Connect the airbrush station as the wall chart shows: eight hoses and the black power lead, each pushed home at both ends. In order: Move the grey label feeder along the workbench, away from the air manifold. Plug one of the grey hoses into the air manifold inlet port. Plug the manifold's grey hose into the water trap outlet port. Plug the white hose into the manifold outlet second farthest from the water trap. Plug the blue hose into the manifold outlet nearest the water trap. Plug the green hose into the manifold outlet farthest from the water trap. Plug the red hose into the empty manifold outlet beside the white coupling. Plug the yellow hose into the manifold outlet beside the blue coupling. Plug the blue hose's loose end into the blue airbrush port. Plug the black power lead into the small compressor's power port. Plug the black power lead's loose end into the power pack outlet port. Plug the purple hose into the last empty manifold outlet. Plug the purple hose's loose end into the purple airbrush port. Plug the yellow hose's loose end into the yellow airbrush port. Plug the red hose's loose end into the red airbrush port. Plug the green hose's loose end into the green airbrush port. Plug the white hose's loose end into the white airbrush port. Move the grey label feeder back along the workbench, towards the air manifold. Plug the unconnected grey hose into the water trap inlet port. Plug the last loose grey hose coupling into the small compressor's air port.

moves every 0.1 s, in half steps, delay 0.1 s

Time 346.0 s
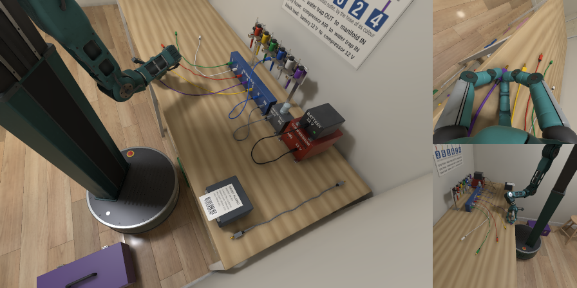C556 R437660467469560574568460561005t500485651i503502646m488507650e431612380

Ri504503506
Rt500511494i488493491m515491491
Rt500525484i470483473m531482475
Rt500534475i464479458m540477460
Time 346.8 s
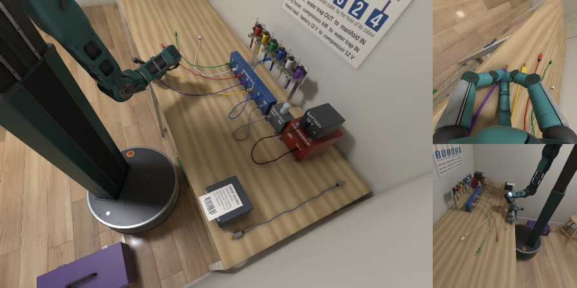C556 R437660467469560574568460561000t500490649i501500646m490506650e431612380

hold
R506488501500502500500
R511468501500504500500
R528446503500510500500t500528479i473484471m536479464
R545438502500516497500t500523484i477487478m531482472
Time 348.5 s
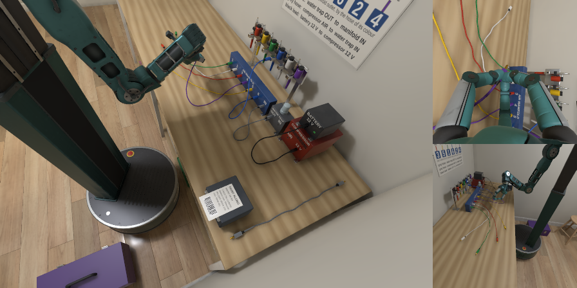C556 R494625454530557577587450503000t500490649i501500646m490506650e440610378

R585466446505528496500
R583466443505528496500
R580468440502526496500
R578470437502526496500
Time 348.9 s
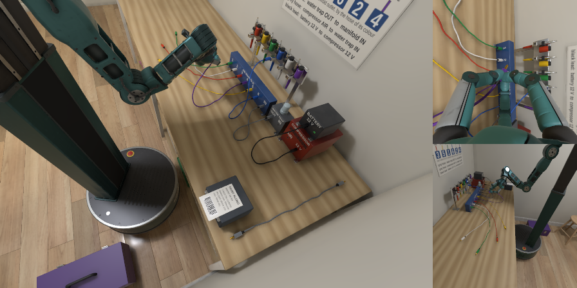C556 R512618442546553571584448484000t500490649i501500646m490506650e446609376

R577470432502528496500
R575472431503528497500
R575476431503530497500
R577480432502532499500
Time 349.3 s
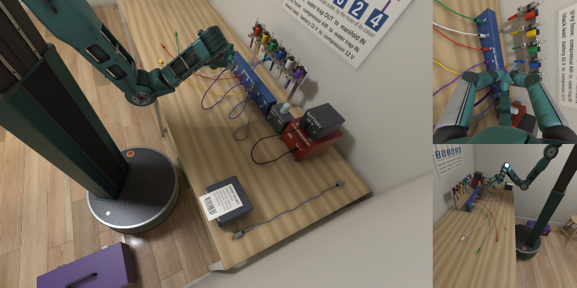C556 R529611428560551562578447467000t500490649i501500646m490506650e452607374

R581484434500534500500
R583492440500536503500
R586506456498540507500
R588518475498542510500t500524484i477487478m531482472
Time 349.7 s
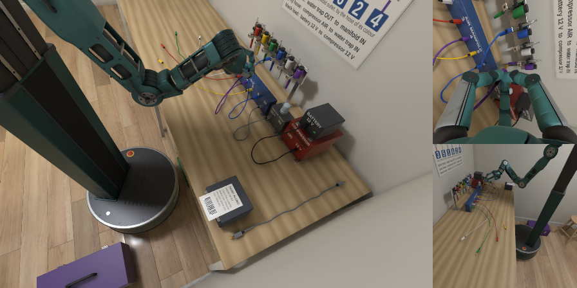C556 R546609414573552545568448449000t500490649i501500646m490506650e459604371

R585530500496540511500t500527480i474485472m534480466
R582534516495536509500t500530477i471483468m537478461
R573530526495526507500
R563522526497518505500
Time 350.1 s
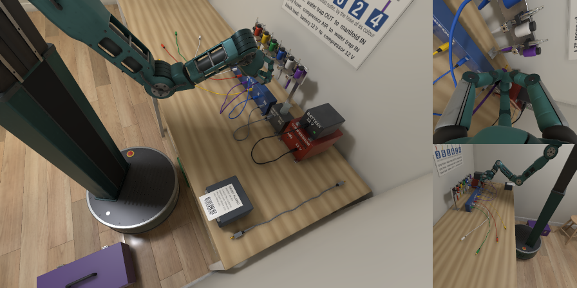C556 R565615414578558522556451433000t500490649i500500645m490506650e468599375

R549514522497510503500
R535508518
R517504512
R505500506500500500500t500528479i473484471m535480464
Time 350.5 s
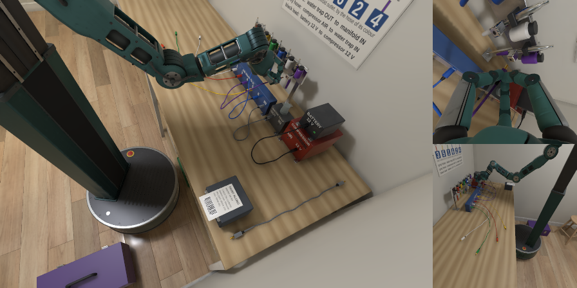C556 R574618418578560516552451431000t500490649i500500645m490506650e476592379

Rt500523484i477487478m531482472
Rt500521487i480489482m528484476
hold
hold
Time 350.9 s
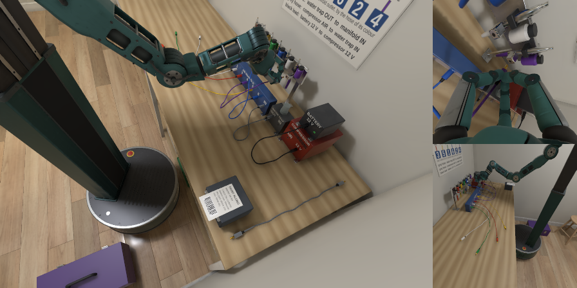C556 R574618418578560516552451431000t500490649i500500646m490506650e477591380

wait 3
R508498504498502501500
R516498507500502503500
R519498508500502503500
R515500506
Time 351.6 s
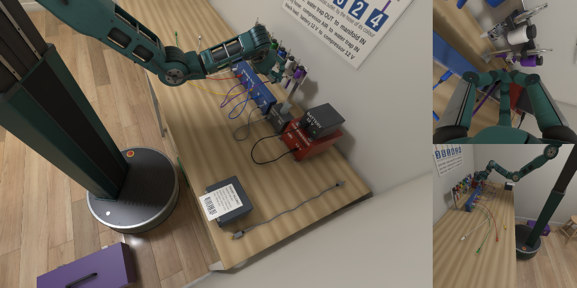C556 R576618419578561515552451430000t500490649i500500646m490506650e478590381

R509500505
R508500504
R508498504
R508498504t500523485i478487480m530483474
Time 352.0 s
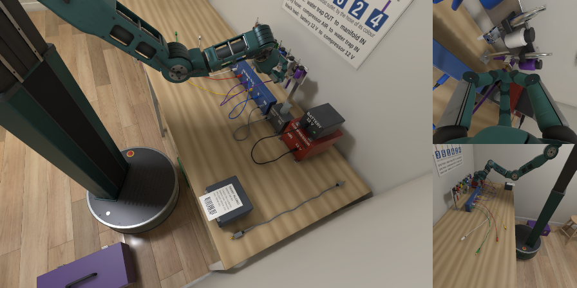C556 R578618420577562515552451430000t500490649i500500646m490506650e481587382

Rt500526482i475486475m533481469
Rt500529478i472484470m536479463
Rt500531477i471483467m538478460
hold
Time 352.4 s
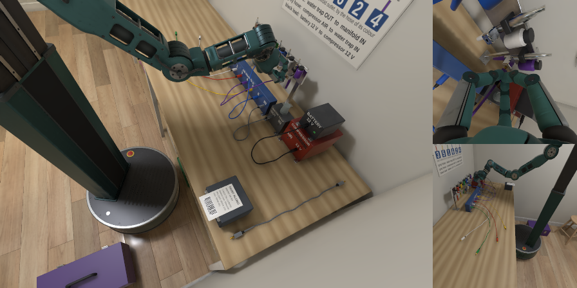C556 R579618420577562515552451430000t500490649i500500646m490506650e481587382

hold
R507498505
R509498505
R511498507
Rt500530477i471483468m537478461
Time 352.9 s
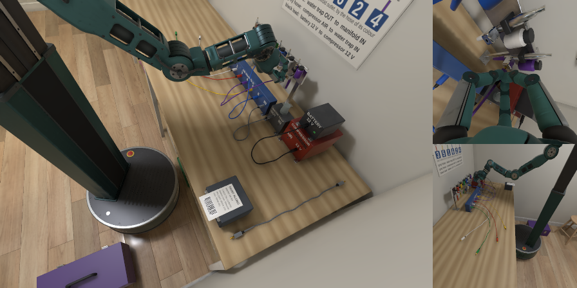C556 R579618420577562515552451430000t500490649i500500646m490506650e481586382

Rt500522485i480488480m530483473
R503500503502498496500t500505497i499500498m510494493
R501500502507494489500t500492503i515509507m494503502
R499502498512492483500t500490504i517510507m492505503
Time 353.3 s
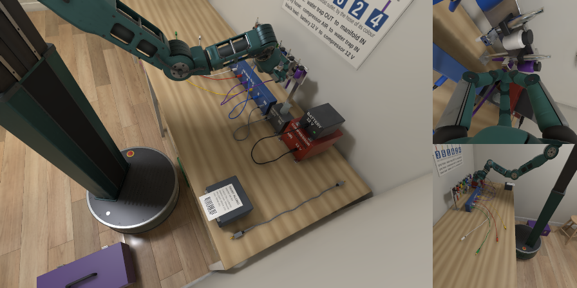C556 R579618420578561515552451430000t500489649i500500646m490506650e482586382

R497506497515490477500t500490503m491505502
R496508495515490475500t500496501m494503501
R495506494515490475500m498501500
R495508497515490477500
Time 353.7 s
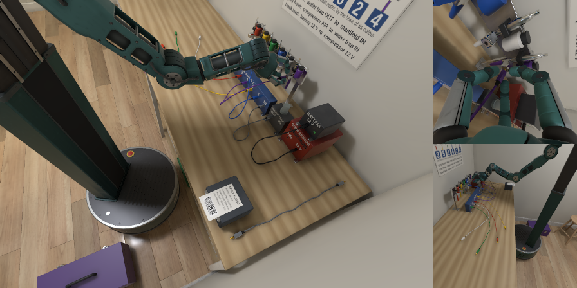C556 R579619420584547526550450429024t500479653i516509652m482510652e476592378

R497510497515490477500m501500500
R497512497515490477500
R496514495517492476500
R496514495515492477500
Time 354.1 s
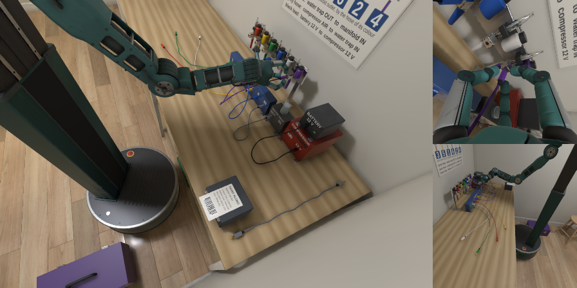C556 R579620420588530536547450427024t500479653i517510653m482510652e471597374

R497508497509494485500
hold
hold
Rt500503500i497499500m502499500
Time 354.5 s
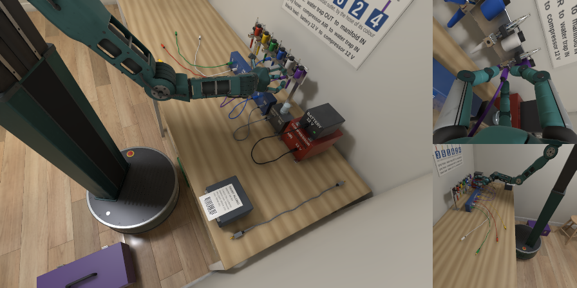C556 R578621419589517541544451425024t500479653i517510653m482510652e469598372

Rt500505500i496497500m504498500
Rt500505500i495497500
Rt500505500i495497500m504498500
Rt500505500i495497500m504498500
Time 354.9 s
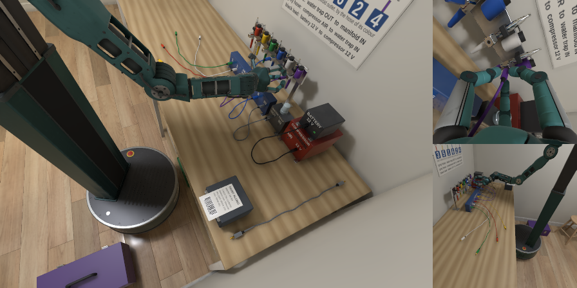C556 R578621419589517541544451425016t500484653i514508653m485509652e469598372

Rt500505500i495497500m504498500
Rt500501500i495497500m504497500
Rt500508496i490494494m510494495
Rt500523485i472484477m527484478
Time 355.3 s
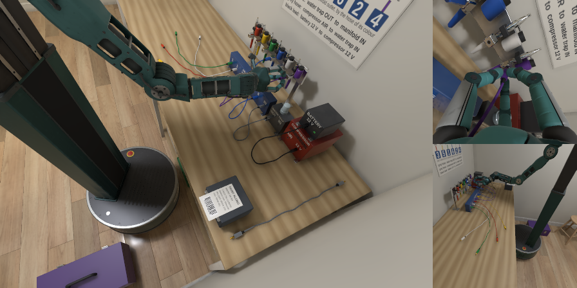C556 R578621419589517541544451425009t500487653i510506654m488507653e469598372

Rt500534474i461477458m539477460
Rt500536471i459476453m541476455
R503502500
R507502502m540477456
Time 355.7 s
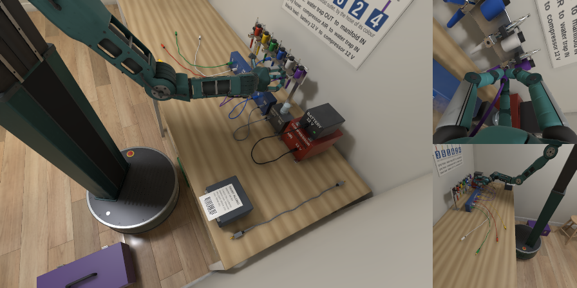C556 R579621420589517541544451425005t500490651i508505652m490506652e469598372

R512500506t500534473i460477455
R518500509
R520500509
R524498511
